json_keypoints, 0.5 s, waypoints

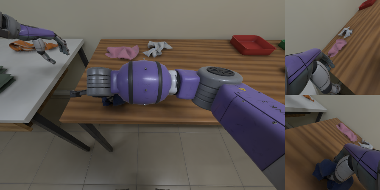R 489 135 35, 0 0 -100, 99 12 0, 2, tips 14 32 125, 21 50 125, 2 49 126, -12 48 122. L 600 348 173, 8 -3 -100, -88 46 -9, 50, tips 14 -14 124, 21 -79 126, 4 -80 126, -13 -80 122. Base. Head 0 52. Camera 185 0 435, 62 0 -78, 0 -100 0
{"right": {"points": [488.9, 134.9, 155.1, 477.6, 133.9, 35.1, 499.8, 136.6, 35.0], "thumb": [14.1, 31.8, 124.8], "index": [21.5, 49.5, 125.4], "middle": [1.7, 48.9, 126.0], "ring": [-12.4, 47.7, 122.0]}, "left": {"points": [589.4, 352.4, 292.9, 568.7, 364.4, 170.3, 630.5, 332.0, 176.6], "thumb": [14.4, -14.3, 124.4], "index": [21.4, -79.1, 125.8], "middle": [3.6, -79.6, 125.8], "ring": [-12.8, -79.7, 121.7]}, "base": [0.0, 0.0, 0.000], "head": [0.000, 0.902]}

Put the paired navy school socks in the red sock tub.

{"right": {"points": [499.6, 118.9, 204.2, 490.3, 118.1, 84.2, 510.2, 120.5, 84.3], "thumb": [18.4, 64.3, 111.6], "index": [18.9, 31.8, 117.5], "middle": [5.1, 39.1, 120.6], "ring": [-12.4, 47.5, 122.0]}, "left": {"points": [589.5, 352.3, 292.8, 568.7, 364.4, 170.1, 630.7, 331.9, 176.5], "thumb": [14.6, -14.6, 124.4], "index": [21.3, -78.9, 125.8], "middle": [3.7, -79.7, 125.8], "ring": [-12.8, -79.3, 121.8]}, "base": [0.0, -0.1, 0.000], "head": [-0.002, 0.902]}
